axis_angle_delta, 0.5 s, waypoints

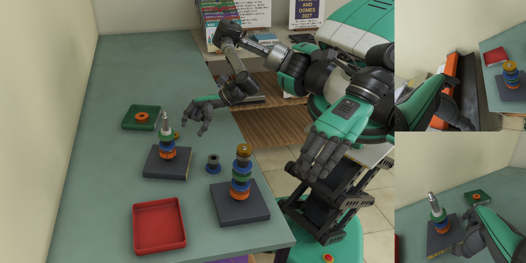R 552 -244 128, 61 11 -79, 16 -99 -1, 37, tips 15 11 125, 16 83 126, 6 43 73, -10 40 65, -21 39 59. L 529 171 281, 0 0 -100, -100 0 0, 96, tips 15 12 123, 21 -106 124, 4 -106 125, -13 -107 122, -28 -104 102. Base. Camera 1006 396 691, -48 -65 -59, -80 60 -1

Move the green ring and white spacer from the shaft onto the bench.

right position: 7.0 -2.0 1.0; rotation: -0.07 -0.07 -1.00 3.4; gripper: 4.4; thumb: 0.0 -0.5 0.0; index: 0.0 0.5 0.0; middle: 0.0 0.0 0.1; ring: 0.0 0.0 0.1; little: 0.0 0.0 0.1
left position: 0.0 0.0 0.0
base: 0.0 0.0 0.0
